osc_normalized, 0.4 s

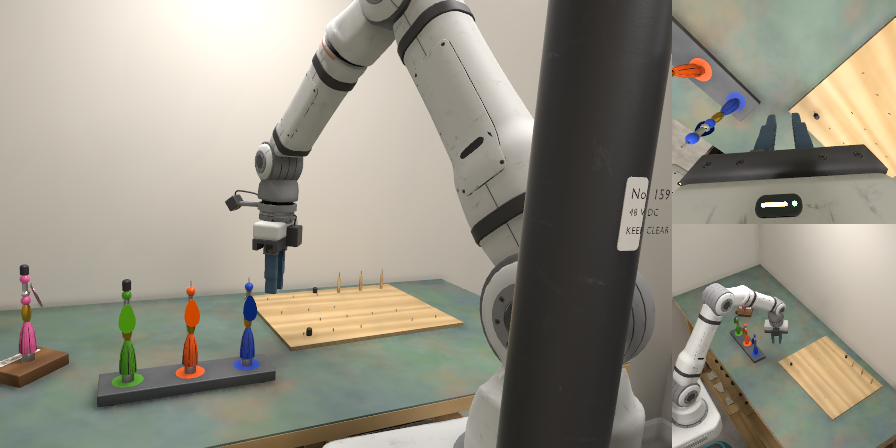R 575 138 128, 1 0 -100, 83 -55 0, 22. Base. Camera -245 342 376, 92 -36 -15, -35 -93 6

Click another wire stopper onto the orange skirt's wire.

[0.121, -0.297, -0.148, -0.004, 0.010, 0.433, 0.60, 0.000, 0.000, 0.000]
